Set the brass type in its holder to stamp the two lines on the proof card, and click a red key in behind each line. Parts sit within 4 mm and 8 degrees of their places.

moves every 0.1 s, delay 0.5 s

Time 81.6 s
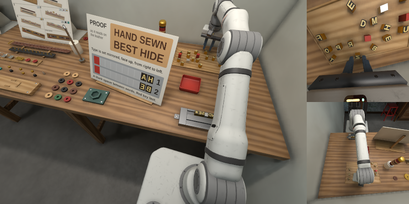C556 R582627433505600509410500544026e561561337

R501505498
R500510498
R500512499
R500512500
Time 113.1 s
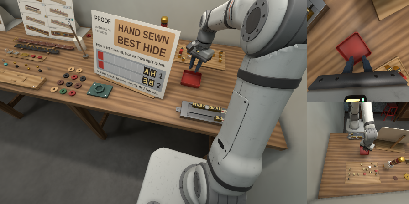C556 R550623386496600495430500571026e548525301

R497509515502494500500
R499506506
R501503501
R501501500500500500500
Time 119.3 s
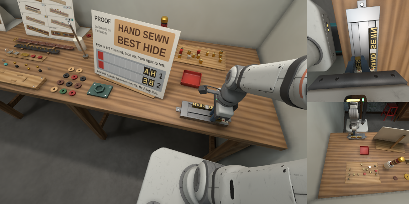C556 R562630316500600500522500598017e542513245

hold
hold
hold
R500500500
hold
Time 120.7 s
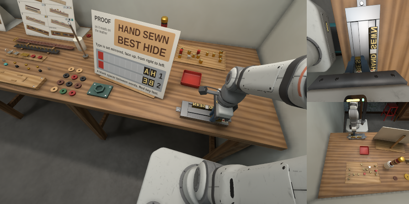C556 R562631316499600500522500597017e542513246

R502487500500500499500
R502482502
R504483510500502500500
R507489520500506501500
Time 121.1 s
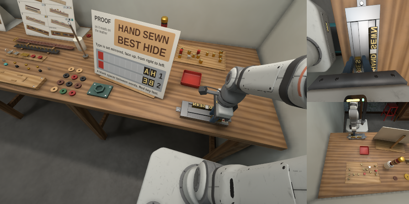C556 R562631316499600500522500597026e542513246

R513496536500510501500
R518499549501513501500
R522500560502516501500
R525500567502517501500
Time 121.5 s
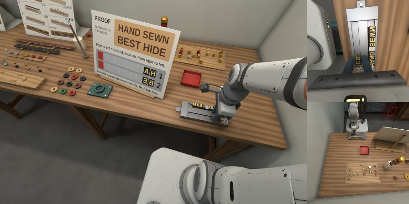C556 R563626316500600500522499597026e541513243

R526500571502518501500
R527500572502519501500
R527500572503519500500
R527499571503519500500
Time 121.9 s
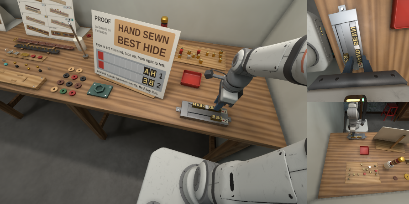C556 R568623329499600501534499594026e545513255

R527499571503519500500
R527499571503519500500
R527500572503519500500
R527500572503519500500
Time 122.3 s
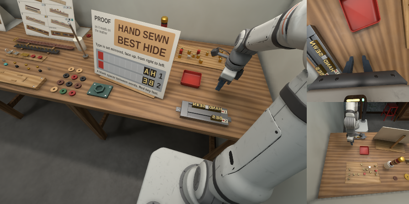C556 R578623357498600503557499582026e553517279

R527500571503519499500
R527499569503518499500
R524500563503516499500
R521502555503514499500
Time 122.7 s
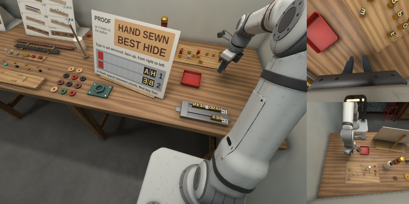C556 R589623386499600506576497565026e561527301

R515505541503511499500
R510509526502507500500
R505509513501504500500
R502506506
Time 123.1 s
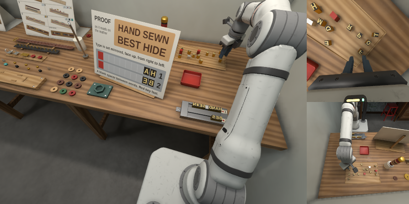C556 R600623414501600509590495542026e568545323

R500502502
R500501500
hold
hold
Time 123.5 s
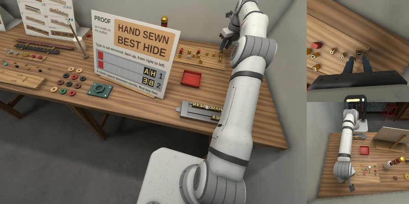C556 R606626431504599511596493528026e573566337

R500502500
R500505499
R500510499
R500513499
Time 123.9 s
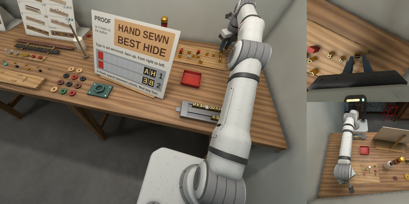C556 R607628433504599512596493526026e574569338

R500512500
R499507500
R499503500
hold
hold
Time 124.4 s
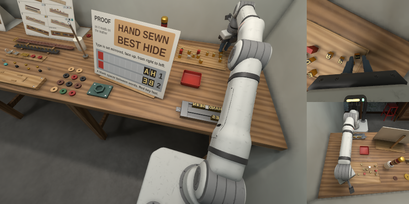C556 R607630433504599512596493526026e574569338

hold
R500499500500499500484
hold
hold
